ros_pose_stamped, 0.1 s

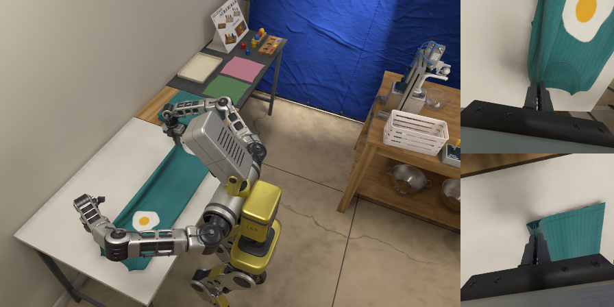R 510 -332 82, -17 0 -99, -99 1 17, 4. L 513 280 82, -17 0 -99, -99 1 17, 4. Base. Camera -224 756 1385, 25 -64 -73, -91 -41 4
right_pose: {position: {x: 0.5097, y: -0.3324, z: 0.0816}, orientation: {x: 0.702, y: -0.707, z: -0.059, w: 0.061}}
right_gripper: {position: 0.0041}
left_pose: {position: {x: 0.5130, y: 0.2798, z: 0.0821}, orientation: {x: 0.702, y: -0.707, z: -0.061, w: 0.061}}
left_gripper: {position: 0.0041}
base: {forward: 0.0000, left: 0.0000, turn_left: 0.000}

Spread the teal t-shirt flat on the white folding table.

right_pose: {position: {x: 0.5247, y: -0.3323, z: 0.0686}, orientation: {x: 0.703, y: -0.708, z: -0.053, w: 0.053}}
right_gripper: {position: 0.0053}
left_pose: {position: {x: 0.5280, y: 0.2799, z: 0.0681}, orientation: {x: 0.703, y: -0.707, z: -0.055, w: 0.054}}
left_gripper: {position: 0.0000}
base: {forward: -0.0002, left: 0.0000, turn_left: 0.000}
